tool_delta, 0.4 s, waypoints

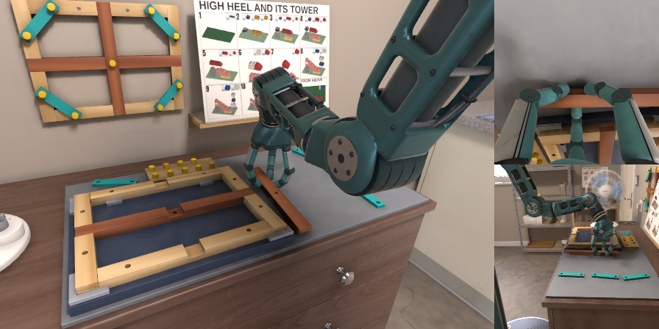R 64 354 646, 0 100 0, -16 0 -99, 32, tips 0 -22 152, 20 12 152, -24 14 154. Base. Camera 386, 1 44 90, 100 -3 0

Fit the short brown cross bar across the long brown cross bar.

R474516455500498498485t500507498i492495496m521488490 B500500500
